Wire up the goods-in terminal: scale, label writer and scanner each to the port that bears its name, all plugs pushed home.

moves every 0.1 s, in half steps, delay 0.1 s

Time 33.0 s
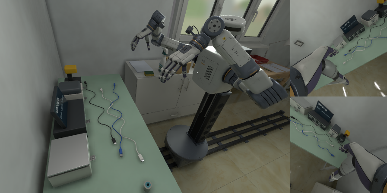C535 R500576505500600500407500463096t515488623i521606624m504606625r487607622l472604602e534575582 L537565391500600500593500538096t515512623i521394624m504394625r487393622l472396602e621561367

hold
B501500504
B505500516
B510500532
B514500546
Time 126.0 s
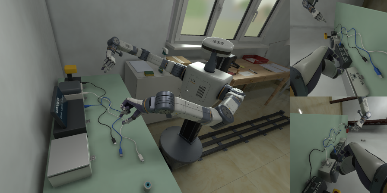C535 R438615488444571457561500421017t515524624i515569625m507543574r490540566l479540559e509608570 L487615372434571473538500408017t515475624i515431625m506456574r490460566l478461559e599607377

R502498447500492500500 L534500462500492500500e540500468 B500500482
R504500446500492500500 L535498459500492500500 B500500482
R503502444500492500500 L537500458500492500500 B500500481
R503500440498492501500 L538502456500492500500 B500500479
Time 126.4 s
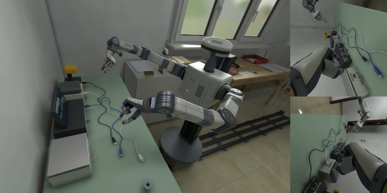C535 R438615488444571457561500421017t515524624i515569625m507543574r490540566l479540559e509605571 L487615372434570473538500408017t515475624i515431625m506456574r490460566l478461559e600607372

R502500438500490500500 L540500455500490500500 B500500479
R502500438500490500500 L541500454500490500500 B500500478
R503500436500490500500 L543500453500490500500 B500500478
R503500433500490500500 L544502450500490500500 B500500477
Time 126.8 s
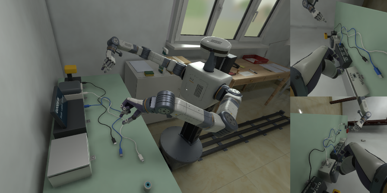C535 R438615488444571457561500421017t515524624i515569625m507543574r490540566l479540559e510604571 L487615372434570473538500408017t515475624i515431625m506456574r490460566l478461559e600609368

R503500433500490500500 L544500450500490500500 B500500477
R503500431500490500500e481488456 L544500450500490500500e546500472 B500500476
R503500431500490500500e481486454 L546500449500490500500e548498471 B500500476
R504498430500490500500 L546500449500490500500 B500500476
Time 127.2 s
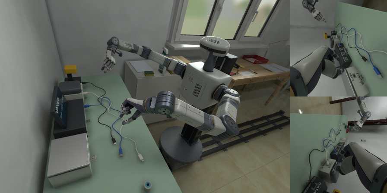C535 R438615488444571457561500421017t515524624i515569625m507543574r490540566l479540559e511602570 L487615371434570473538500408017t515475624i515431625m506456574r490460566l478461559e600610364

R503500428500490500500 L548500448502490499500 B500500476
R503502428498488501500 L548500448501490497500 B500500475
R503500428498488501500 L547500447499488498500 B500500475
R503500428500490500500 L546500449500488500500 B500500475
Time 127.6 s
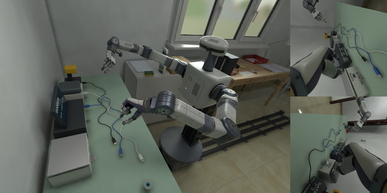C535 R438615488444571457561500421017t515524624i515569625m507543574r490540566l479540559e512601569 L487615371435571473538500408017t515475624i515431625m506456574r490460566l478461559e599611361

R503500428500490500500e484488447 L546500449500490500500 B500500476
R504500430501490502500 L546500449500490500500e549500477 B500500476
R503498431501490502500 L546500449500490500500e549496477 B500500476
R503500433500490500500 L545498452500490500500 B500500476
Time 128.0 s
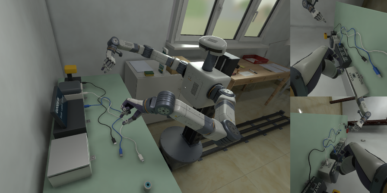C535 R438615487444571457561501421017t515524624i515569625m507543574r490540566l479540559e514599567 L487615371435571473538500408017t515475624i515431625m506456574r490460566l478461559e599612358

R503500433500490500500 L544500450500490500500 B500500477
R502502434500490500500 L542502451500490500500 B500500478
R503500436500490500500 L542502451500490500500 B500500478
R504500437500490500500 L541500454500490500500 B500500478
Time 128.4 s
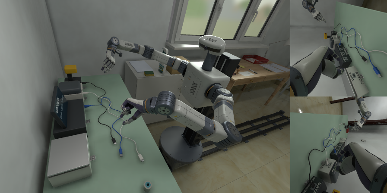C535 R438615487444571457561500421017t515524624i515569625m507543574r490540566l479540559e516599564 L487615371435571473538500408017t515475624i515431625m506456574r490460566l478461559e599613356

R503500440500490500500 L541498456500490500500 B500500479
R502500443500492500500 L538500460500492500500 B500500480
R503500444500492500500 L535502459500492500500 B500500481
R502500447500492500500e495492451 L533500460500492500500 B500500482
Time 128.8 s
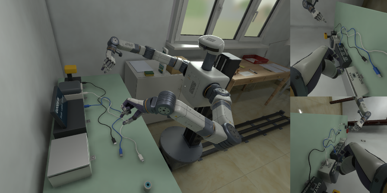C535 R438615487444571457561500421017t515524624i515569625m507543574r490540566l479540559e518599560 L487615371434570473538500408017t515475624i515431625m506456574r490460566l478461559e598614355

R503500449500492500500 L533498463500492500500 B500500483
R503498453500492500500 L532500466500494500500 B500500484
R502500456500494500500 L529500469500494500500e533496490 B500500485
R501500459500494500500 L527500470500494500500e531494491 B500500486
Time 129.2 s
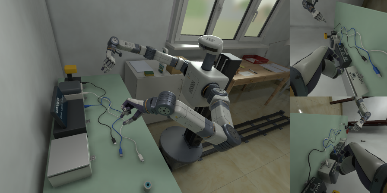C535 R438615487444571457561500421017t515524624i515569625m507543574r490540566l479540559e520598556 L487615371434570473538500408017t515475624i515431625m506456574r490460566l478461559e598614354

R500500462500494500500 L524500472500494500500 B500500487
R502500465500494500500 L522500473500494500500 B500500488
R501500468500496500500 L520500478 B500500489
R501500472500496500500 L519500481500496500500 B500500490
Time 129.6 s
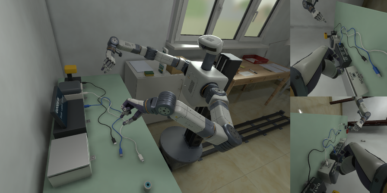C535 R438615487444571457561500421017t515524624i515569625m507543574r490540566l479540559e521598552 L487615371434570473538500408017t515475624i515431625m506456574r490460566l478461559e598614354

R501500475 L516500483500496500500 B500500491
R501500479500498500500 L512500485500496500500 B500500493
R501500484500498500500 L510500488 B500500495
R500500487 L508500489500498500500 B500500496
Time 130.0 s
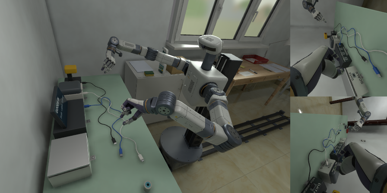C535 R438615487444571457561500421017t515524624i515569625m507543574r490540566l479540559e522597548 L487615371434570473538500408017t515475624i515431625m506456574r490460566l478461559e598614354

R500500491500498500500 L505500493 B500500497
R500500496 L504500495 B500500498
L502500499
hold
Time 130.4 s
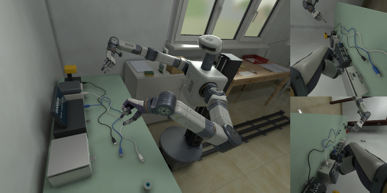C535 R438615487444571457561500421017t515524624i515569625m507543574r490540566l479540559e523597547 L488615371434570473538500408017t515475624i515431625m506456574r490460566l478461559e598614354

hold
L493510504500484500500
L487518505500468500500
L484522508500462500500
L482520509500462500500
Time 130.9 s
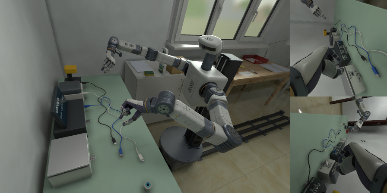C535 R438615487444571457561500421017t515524624i515569625m507543574r490540566l479540559e523597547 L486617371439570464551500414017t515475624i515431625m506456574r490460566l478461559e598614354

L481518507500460500500
L481518507500460500500
L483518507500460500500
L483518507500460500500
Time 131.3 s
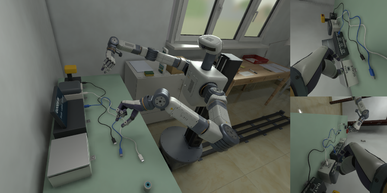C535 R438615487444571457561500421017t515524624i515569625m507543574r490540566l479540559e523597547 L483621372451571449572500431017t515475624i515431625m506456574r490460566l478461559e594614355

L485516506500460500500
L483516507500460500500
L483518507500460500500
L484518504500460500500
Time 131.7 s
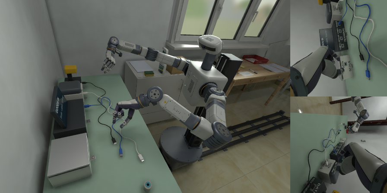C535 R438615487444571457561500421017t515524624i515569625m507543574r490540566l479540559e523597547 L480624372467571437589500454017t515475624i515431625m506456574r490460566l478461559e585615358

L486520503500460500500e456494523
L486520503500460500500
L487518505498460501500
L487518505500460500500
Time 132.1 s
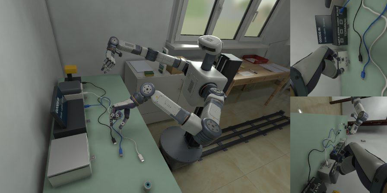C535 R438615487444571457561500421017t515524624i515569625m507543574r490540566l479540559e523598546 L478628373486571431598500480017t515475624i515431625m506456574r490460566l478461559e576614363

L488520502500460500500
L489520501500460500500
L489522501499460498500
L489522501500462500500
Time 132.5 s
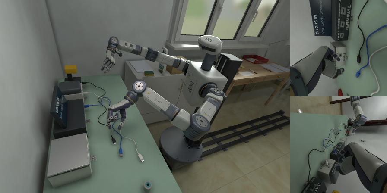C535 R438615487444571457561500421017t515524624i515569625m507543574r490540566l479540559e523598546 L476632373506571430600500509017t515475624i515431625m506456574r490460566l478461559e566615370

L491524500500462500500
L491524500500460500500
L491526500499460498500
L493526499497462499500
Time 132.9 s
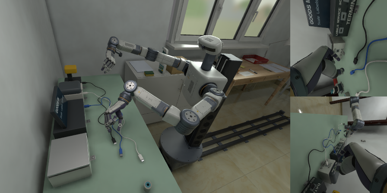C535 R438615487444571457561500421017t515524624i515569625m507543574r490540566l479540559e523598546 L475637373525571434593500536017t515475624i515431625m506456574r490460566l478461559e557616379

L495530498498472501500
L496528497500482500500
L499520498500492500500
L500510500
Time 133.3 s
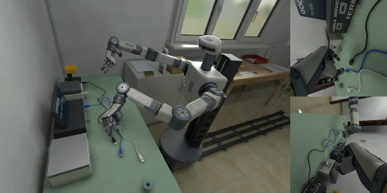C535 R438615487444571457561500421017t515524624i515569625m507543574r490540566l479540559e523598546 L475643373537571440585500552017t515475624i515431625m506456574r490460566l478461559e553618383

hold
L500500500500500500500
hold
hold
L498518501e500500500
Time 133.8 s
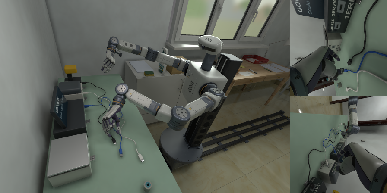C535 R438615487444571457561500421017t515524624i515569625m507543574r490540566l479540559e523598546 L475643373537571440585500552017t515475624i515431625m506456574r490460566l478461559e553618383

L498536501500498500500
L500546500
L498544501
L500534500
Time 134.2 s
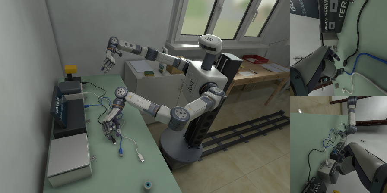C535 R438615487444571457561500421017t515524624i515569625m507543574r490540566l479540559e522597547 L474651373538571440585500553017t515475624i515431625m506456574r490460566l478461559e553621384

L500522500
L500512500
hold
hold
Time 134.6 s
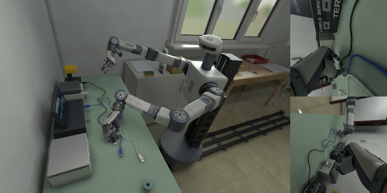C535 R439615487444571457561500421017t515524624i515569625m507543574r490540566l479540559e522597547 L474654374537570440585500553017t514475624i515431625m506456574r490460566l478461559e553622384

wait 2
Lt501496500i500505500
hold
Lt501496500
Lt501496500i501506500
Lt501496500i501506500
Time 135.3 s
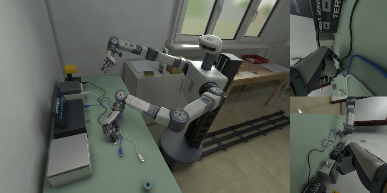C535 R439615487444571457561500421017t515524624i515569625m507543574r490540566l479540559e522597547 L474654374537570440585501553012t514472624i515434626m506456574r490460566l478461559e553622384

Lt501496500i501507500
Lt500496500i501508499
Lt500496500i501509499
Lt500496500i501509499
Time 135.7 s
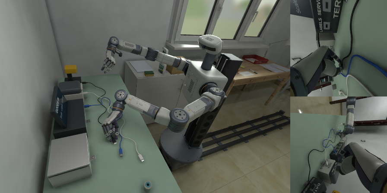C535 R439615487444571457561500421017t515524624i515569625m507543574r490540566l479540559e522597547 L474654374537570440585501553005t515468624i515439626m506456574r490460566l478461559e553622384

Lt501497499i501507498
L502504499t501490497i502513495m500500498r500500498l501500498
Lt502484494i504519492m500500497r500500497
Lt502482493i504519492l501499497
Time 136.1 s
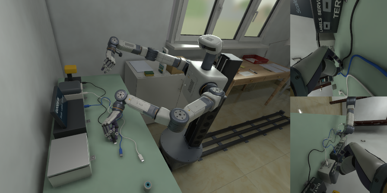C535 R439615487444571457561500421017t515524624i515569625m507543574r490540566l479540559e522597547 L474654373537570440585501553003t515467624i516441626m506456573r490460564l479461558e553622384

Lt502481493i503519492m500500497r500500497
Lt502482494i502520492m500500497r500500497l501499498
Lm500500497l500500498
Lt502484495i503517494m500500497r500500497l500500498
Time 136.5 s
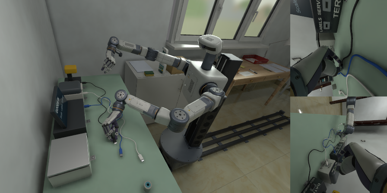C535 R439615487444571457561500421017t515524624i515569625m507543574r490540566l479540559e522597547 L474654373537570440585501553003t515467624i516441626m506456569r490460561l479460555e553622384

Lt502482494i503519493m500500497l500500498
Lm500500497r500499497l500499498
Lm500500497l500499498
Lm500500497r500499498l500499498
L500502500
L499488503502504499500
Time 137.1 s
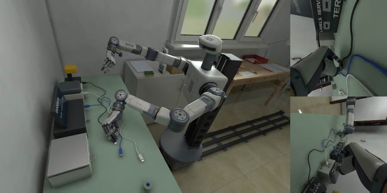C535 R439615487444571457561500421017t515524624i515569625m507543574r490540566l479540559e522597547 L474654374537570440585501553003t515467624i516441626m506456564r490459557l478459552e553622384

L498472505502508499500m500499498r499499499l500499499
L498458510500520500500t502484495i503516494
L498456517500532500500t502490497i502511496r500499499
L493460522500540500500t502492498i502509497r500498499
